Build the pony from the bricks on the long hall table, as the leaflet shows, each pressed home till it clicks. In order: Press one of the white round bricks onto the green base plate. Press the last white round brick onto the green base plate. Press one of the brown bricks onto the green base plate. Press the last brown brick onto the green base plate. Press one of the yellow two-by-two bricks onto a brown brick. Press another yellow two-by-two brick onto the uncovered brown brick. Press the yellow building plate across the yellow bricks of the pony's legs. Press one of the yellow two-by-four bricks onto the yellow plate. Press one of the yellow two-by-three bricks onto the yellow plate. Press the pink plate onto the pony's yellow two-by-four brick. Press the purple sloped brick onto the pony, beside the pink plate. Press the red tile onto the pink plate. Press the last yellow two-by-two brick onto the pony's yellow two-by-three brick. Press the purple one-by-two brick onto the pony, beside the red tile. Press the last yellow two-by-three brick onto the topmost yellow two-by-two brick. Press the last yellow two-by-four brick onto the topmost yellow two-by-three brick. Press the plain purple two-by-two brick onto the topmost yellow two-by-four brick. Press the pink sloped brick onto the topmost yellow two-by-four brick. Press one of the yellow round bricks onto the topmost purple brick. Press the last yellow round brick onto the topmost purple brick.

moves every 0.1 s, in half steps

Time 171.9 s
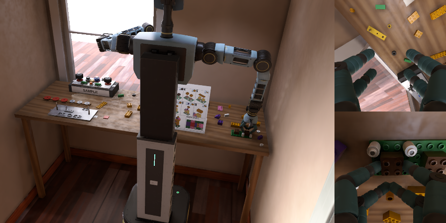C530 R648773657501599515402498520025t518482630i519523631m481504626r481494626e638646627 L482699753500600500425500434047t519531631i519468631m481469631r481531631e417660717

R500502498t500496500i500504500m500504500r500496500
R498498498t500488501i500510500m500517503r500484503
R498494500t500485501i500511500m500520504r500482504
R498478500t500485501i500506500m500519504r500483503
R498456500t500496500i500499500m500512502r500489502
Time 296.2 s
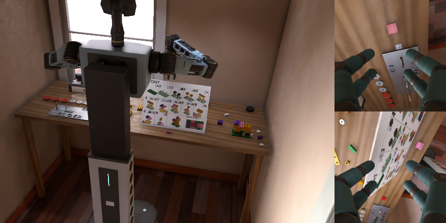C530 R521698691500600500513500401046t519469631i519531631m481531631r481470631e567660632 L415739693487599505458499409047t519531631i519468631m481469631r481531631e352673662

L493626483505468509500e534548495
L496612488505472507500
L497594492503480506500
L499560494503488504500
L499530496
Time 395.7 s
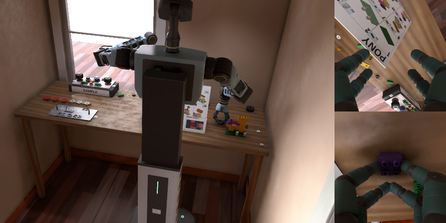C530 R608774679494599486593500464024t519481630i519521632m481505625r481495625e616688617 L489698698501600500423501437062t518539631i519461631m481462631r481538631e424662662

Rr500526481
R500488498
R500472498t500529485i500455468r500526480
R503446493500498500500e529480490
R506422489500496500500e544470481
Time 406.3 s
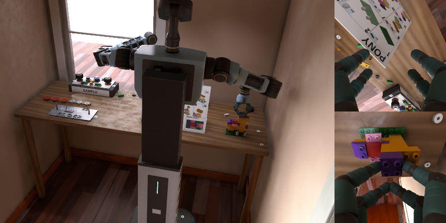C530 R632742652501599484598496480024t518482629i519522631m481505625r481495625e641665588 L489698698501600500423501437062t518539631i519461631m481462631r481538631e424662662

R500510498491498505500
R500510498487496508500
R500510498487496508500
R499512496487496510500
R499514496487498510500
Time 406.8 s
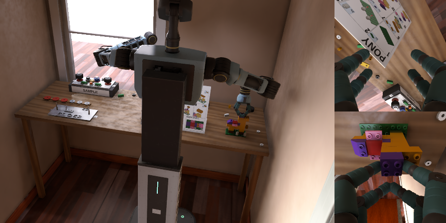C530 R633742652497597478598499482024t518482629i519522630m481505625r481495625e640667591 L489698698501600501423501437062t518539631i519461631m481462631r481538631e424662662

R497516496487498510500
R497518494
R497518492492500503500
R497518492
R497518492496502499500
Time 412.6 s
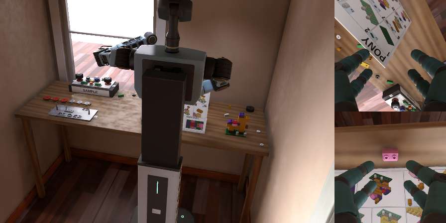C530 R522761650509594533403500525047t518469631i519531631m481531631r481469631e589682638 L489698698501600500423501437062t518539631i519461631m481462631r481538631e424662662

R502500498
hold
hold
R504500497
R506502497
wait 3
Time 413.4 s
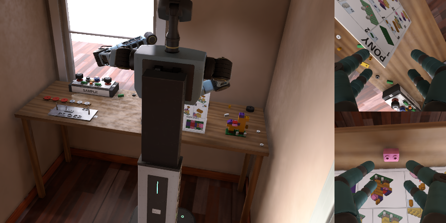C530 R523762650509594533403500525047t518469631i519531631m481531631r481469631e589682638 L489698698501600500423501437062t518539631i519461631m481462631r481538631e424662662

hold
R501516506t500503500i500496500m500496500r500504500
R502532516t500508499i500488498m500488498r500512498
R503544520t500504499i500494499m500494499r500506499
R505546518t500499500i500501500m500502500r500498500
R504540514
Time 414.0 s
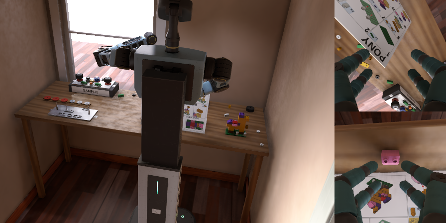C530 R523768653509594532403500525035t518473630i519525630m481524630r481476630e588684637 L489698699501600500423501437062t518539631i519461631m481462631r481538631e424662662

R503532510502498502500m500505501
R503522506
R502514502
R502506500
hold
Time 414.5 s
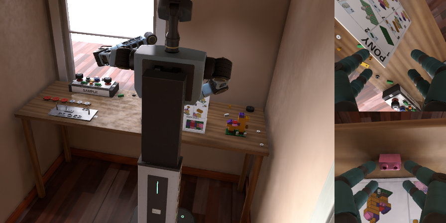C530 R524773654508594533403500524041t518471631i519528631m481529631r481471631e587686636 L489698698501600500423501437062t518539631i519461631m481462631r481538631e424662662

hold
R502500500t500506500i500494500m500494500r500506500
R504500499t500512500i500489500m500488500r500512500
Rt500504500i500497500m500497500r500503500
Rt500509497i500486496m500486496r500514496
Rt500519491i500469485m500471486r500529486
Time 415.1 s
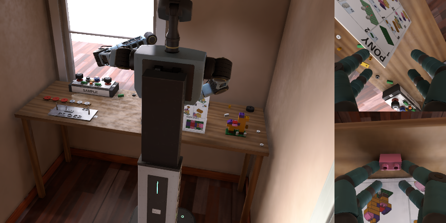C530 R524773654508594533403500524028t518478631i519523631m481521631r481480630e587686636 L489698698501600500423501437062t518539631i519461631m481462631r481538631e424662662

Rt500530485i500456472m500458473r500542473
Rt500529485i500455471m500467477r500533477
Rt501530485i500454470m500473481r500527481
Rm500474482r500526482
Rt500529486i500455471r500525482
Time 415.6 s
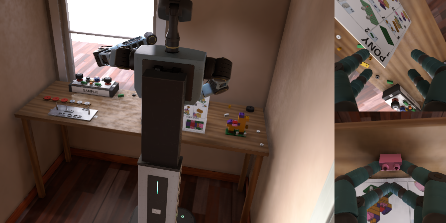C530 R524773654508594533403500524024t519480629i519521630m481505625r481495625e587686636 L489698698501600500423501437062t518539631i519461631m481462631r481538631e424662662

R502490498t500530485i500454470m500473481r500526481
R502472498
R508448499500506500500
R520424499500514500500
R540408498500522500500i500454469m500473480r500527480e547462515
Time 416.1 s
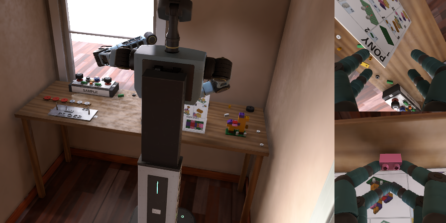C530 R525766654509594533404499527024t519480629i519521630m481505626r481495625e590683637 L489698699501600500423501437062t518539631i519461631m481462631r481538631e424662662

R561398499500530500500
R581398498500536500500
R595402498500540498500
R607412498500542498500
R613420497500544498500
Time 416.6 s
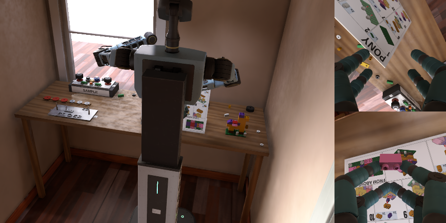C530 R541746654516594530413499549024t519480629i519521630m481505626r481495625e606675637 L489698699501600500423501437062t518539631i519461631m481462631r481538631e424662662

R619430498500548498500
R625436497500550498500e592452452
R629444499500550498500e591448444
R631450499500552498500
R633456498500552498500
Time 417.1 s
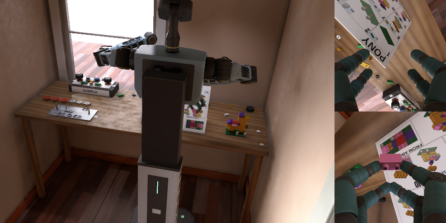C530 R566733654525594523434499575024t519480629i519521630m481505626r481495625e625665626 L489698698501600500423501437062t518539631i519461631m481462631r481538631e424662662

R633460498500554498500
R635466496500552498500
R635470498500552498500
R637476498500552498500
R637480498500550498500
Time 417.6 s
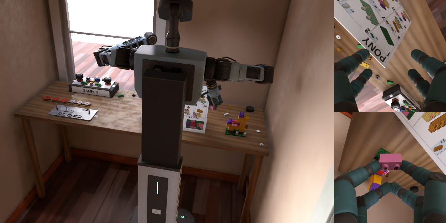C530 R594726654531594512466500594024t519480629i519521630m481505626r481495625e639657608 L489698698501600500423501437062t518539631i519461631m481462631r481538631e424662662

R637486498500550498500i501454468m500473479
R637490498500548498500
R637496498500546498500
R637502498502542498500
R635512498502540498500
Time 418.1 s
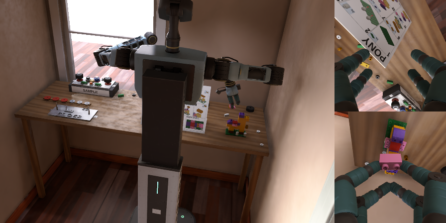C530 R622725654534594500499500600024t519480629i519521630m481505625r481495625e644651593 L489698698501600500423501437062t518539631i519461631m481462631r481538631e424662662

R633524498502538498500
R615536499500532498500
R585550497500524500500i501454468e499504506
R550546499i501454468e498504514
R524530498502506498500i501454468
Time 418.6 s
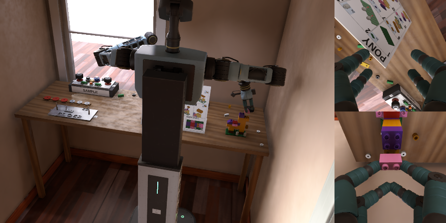C530 R644733654533594493520501598024t519480629i519521630m481505625r481495625e644650590 L489698698500600500423501437062t518539631i519461631m481462631r481538631e424662662

Ri501454468
Ri502454468
Ri502454468
R498500498i502454468
Ri502454468
Rt499529486i502454468
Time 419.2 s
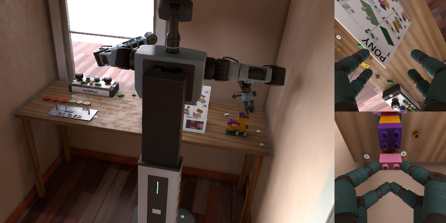C530 R645734654534594493521500598024t519480629i519521630m481505625r481495625e644650590 L489698698500600500423501437062t518539631i519461631m481462631r481538631e424662662

Ri502454468
Ri502454468
Ri502454468
Ri502454468
Ri502454468
Ri502454468
Ri502454468
Ri502454468
R496498499i502454467
Rt501529486i502454467
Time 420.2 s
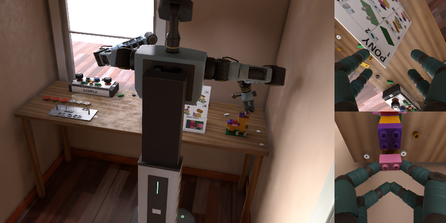C530 R645735654534594493520500598024t518480629i519521630m481505625r481495625e644650590 L489698698500600500423501437062t518539631i519461631m481462631r481538631e424662662

Ri502454467
Ri501454467
R498498498i501454467
Ri502454467
Ri502454467
Ri502454467
R498502498502498500500i502454467
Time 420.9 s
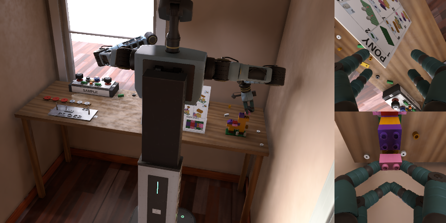C530 R644734654534594493520500598024t519480629i519521630m481505625r481495625e644650591 L489698698500600500423501437062t518539631i519461631m481462631r481538631e424662662

R497504496504496497500i502454467
R497508496504496497500i502454467
R497508496i502454467
R500510498i502454467
R500512498i502454466
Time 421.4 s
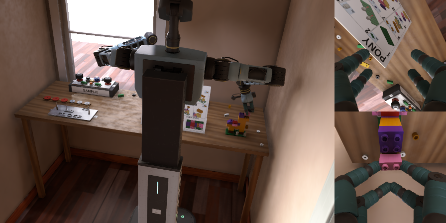C530 R644736654535594495519498598024t519480629i519521630m481505625r481495625e644651590 L489698698500600500423501437062t518539631i519461631m481462631r481538631e424662662

R498512498i502454466
Ri502454466
R496504499i502454467
R496506499i502454467
R498510498i502454467
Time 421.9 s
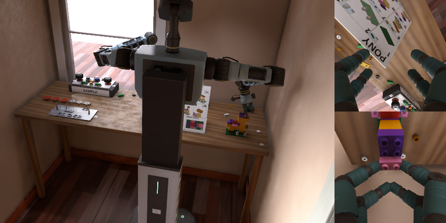C530 R644738654535594495519498598024t519480629i519521630m481505625r481495625e644651591 L489698698500600500423501437062t518539631i519461631m481462631r481538631e424662662

R498512498i502454466
R498512498i502454466
R498512498i502454466
R500512498i502454466
R500512498i502454467
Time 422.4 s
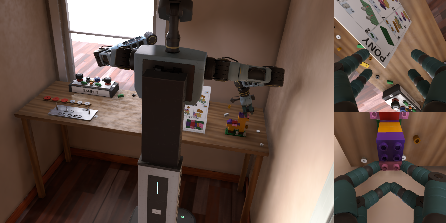C530 R644740654535594495519498598024t519480629i519521630m481505625r481495625e644652592 L489698698501600500423501437062t518539631i519461631m481462631r481538631e424662662

R500516498i502454467
R502518498i502454467
Ri502454467
Ri502454467
Ri502454467
Rt500531484i500455469
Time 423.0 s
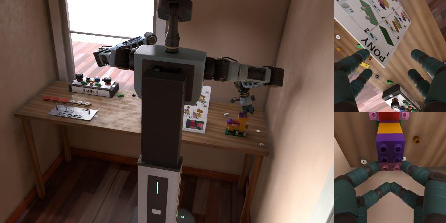C530 R644741654534594496519497598024t518480629i519521630m481505626r481495625e644653592 L489698698501600500423501437062t518539631i519461631m481462631r481538631e424662662

hold
Rt500525488i500461478m500477484r500523484
R500510498t500510497i500484494m500491495r500509495
R500508498t500499500i500501500m500501500r500499500
R500504498t500497500i500503500m500503500r500497500
R502502498t500495500i500504500m500504500r500496500
R502494498t501490501i500509500m500517503r500484503
R499488496t501489501m500519504r500481504
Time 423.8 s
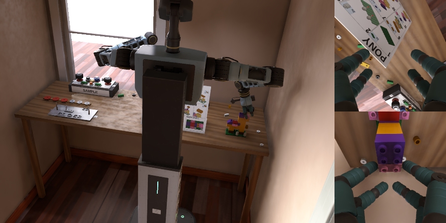C530 R644742654535594495518498598040t518472630i519528630m481515628r481485627e644653592 L489698699500600500423501437062t518539631i519461631m481462631r481538631e424662662

R497474496t501496501i500505501m500517504r500483504
R498460498i500501501m500511503r500489503
R498442500r500494502
R498428500m500504501r500496501
R498426498
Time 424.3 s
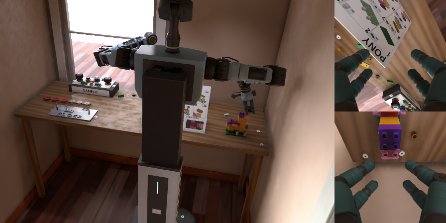C530 R644734654535594496518498598044t519470631i519530631m481529631r481471631e644650589 L489698698500600500423501437062t518539631i519461631m481462631r481538631e424662662

R500430498
R497452496
hold
hold
hold
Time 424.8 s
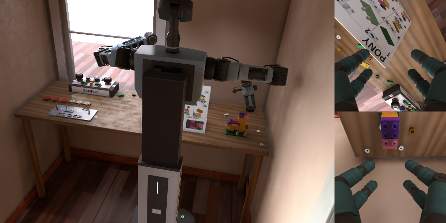C530 R644724654535594495518498598044t519470631i519530631m481530631r481470631e645648586 L489698698500600500423501437062t518539631i519461631m481462631r481538631e424662662

hold
hold
hold
Re498510500
Re497518496
Re497524494
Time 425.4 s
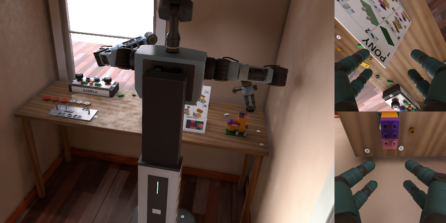C530 R644724654535594495519498598044t519470631i519530631m481530631r481470631e645649586 L489698698500600500423501437062t518539631i519461631m481462631r481538631e424662662

Re497526492
Re497526492
Re495532493
R500498498e494536489
Re492540489
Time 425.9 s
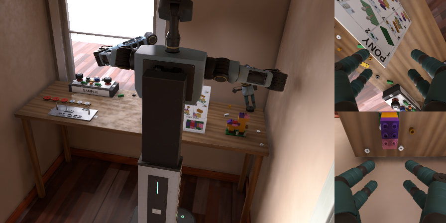C530 R644724654535594495518498598044t519470631i519530631m481530631r481470631e644655584 L489698698500600500423501437062t518539631i519461631m481462631r481538631e424662662

Re488550490
Re484558488
Re478570487
R500498498e470584486
R500498498502500498500e460596488
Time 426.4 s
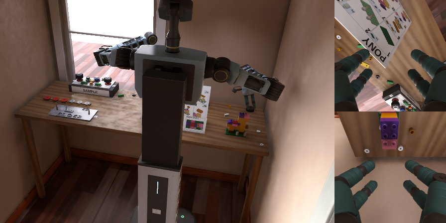C530 R644724654534594495518498598044t519470631i519530631m481530631r481470631e641666582 L489698698500600500423501437062t518539631i519461631m481462631r481538631e424662662

Re448604492
R499500496e453584497
Re468552501
hold
hold
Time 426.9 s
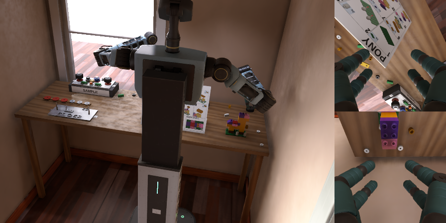C530 R644724654535594496518497598044t519470631i519530631m481530631r481470631e633681580 L489698698500600500423501437062t518539631i519461631m481462631r481538631e424662662

R500498498
R500498498500500500500
hold
B503500502
B510502508
B521504517
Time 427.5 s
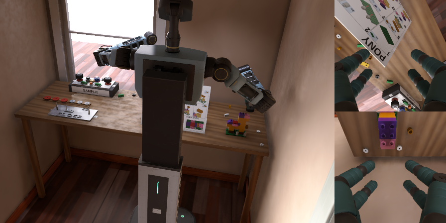C530 R644724656535594496517497598044t519470631i519530631m481530631r481470631e633681583 L488698699500600501423501436062t518539631i519461631m481462631r481538631e423662663

B531506525
B539508531
B545509536
B549510540
B551511542
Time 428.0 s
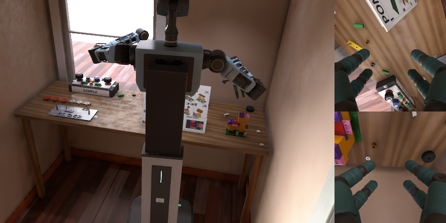C530 R633725695535594500505498600044t519470631i519530631m481530631r481470631e631681620 L473698718500600500432500427062t518539631i519461631m481462631r481538631e413662673

B551511541
B548510539
B544509536
B537507531
B529505524
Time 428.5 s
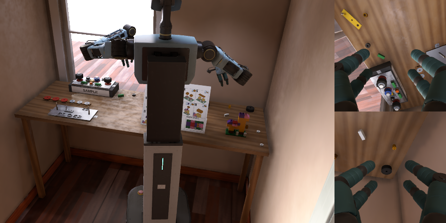C530 R614725736535594505491498600044t519470631i519530631m481530631r481470631e623681661 L452698737500600500443501418062t518539631i519461631m481462631r481538631e399662683

B520504516
B510502507
hold
hold
hold
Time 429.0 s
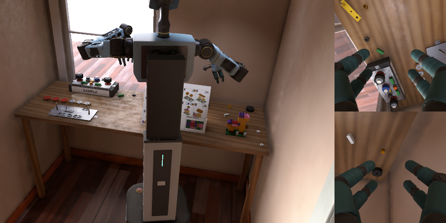C530 R609724744535594506488498599044t519470631i519530631m481530631r481470631e621681670 L448698739500600501445501416062t518539631i519461631m481462631r481538631e396662685

hold
hold
hold
hold
hold
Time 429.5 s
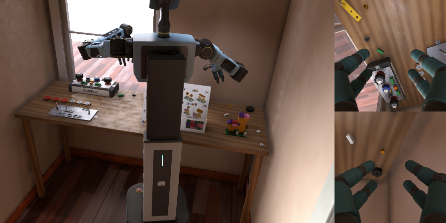C530 R610724744535594506488498599044t519470631i519530631m481530631r481470631e621681670 L448698740500600500445501416062t518539631i519461631m481462631r481538631e397662685

hold
hold
hold
R521520493499510504500t500502501i500497500m500497500r500502500
R549540487499522508500t500504501i500495500m500495500r500505500
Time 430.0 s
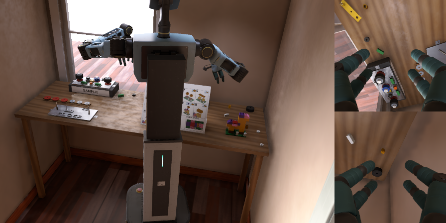C530 R610725744535594506488498599044t519470631i519530631m481530631r481470631e621681670 L448698740500600501445501416062t518539631i519461631m481462631r481538631e397662685

R582556480498540514500t500505500i500495500m500495500
R603564476499552518500t500506500i500495500m500494500r500505500
R611576475501562520500t500504499i500494499m500494499r500505499
R607588476503568521500t500512497i500482495m500482495r500518495
R586606479505568521500t500504499i500494499m500494499r500506499
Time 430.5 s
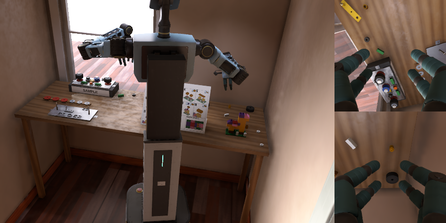C530 R627737740524597496520499598029t519477631i519523631m481522631r481477631e620683666 L448698739500600501445501416062t518539631i519461631m481462631r481538631e397662685

R563616484507564519500t500499501i500503501m500503501r500498501
R540614488508554515500
R524598492506542511500
R509566493505526507500
hold
